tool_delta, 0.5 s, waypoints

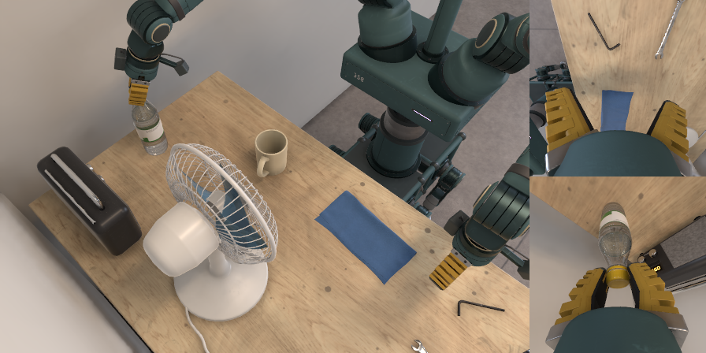R -315 747 735, -37 93 -6, 16 0 -99, 27. L 340 791 328, 0 100 0, -79 0 -61, 87. Camera 965, -2 83 55, 100 3 0

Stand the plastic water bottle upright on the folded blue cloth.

R517539397492500481476 L500499500500500500501
